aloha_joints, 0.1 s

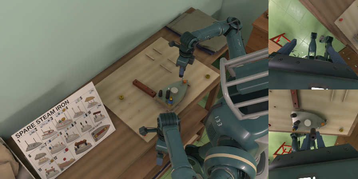R joints 105 77 -85 131 -74 102 66, 318 -294 209, 0 1 -100, -17 -99 -1, 20. L joints -27 132 54 130 -50 80 -115, 299 186 266, 0 0 -100, 0 -100 0, 110. Torso joints 348. Base. Camera 245 739 1361, 18 -58 -79, -95 -31 0
[-0.463, 2.301, 0.936, 2.268, -0.874, 1.394, -2.011, 1.00, 1.834, 1.336, -1.490, 2.279, -1.298, 1.779, 1.147, 0.18, 0.348, 0.000, 0.000, 0.000]

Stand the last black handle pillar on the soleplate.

[-0.463, 2.302, 0.936, 2.269, -0.875, 1.393, -2.010, 1.00, 1.820, 1.354, -1.498, 2.295, -1.310, 1.771, 1.171, 0.15, 0.348, 0.000, 0.000, 0.000]
